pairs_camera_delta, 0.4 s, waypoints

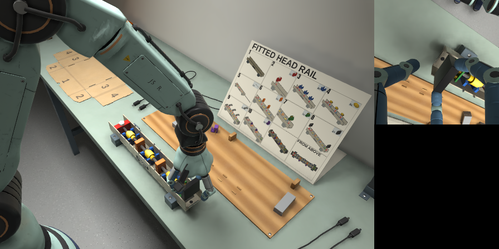R 19 162 783, 4 74 67, -64 -50 59, 59, tips 0 -37 147, 33 19 147, -32 19 147. Base. Camera 752, -2 -74 -67

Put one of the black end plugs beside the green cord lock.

position x=+1 y=+22 z=+20 grip=-15 thumb thumb_x=+0 thumb_y=+0 thumb_z=+0 index index_x=-12 index_y=-1 index_z=-2 middle middle_x=+10 middle_y=-2 middle_z=-2 | base forward=-1 left=+0 turn_left=+0.0
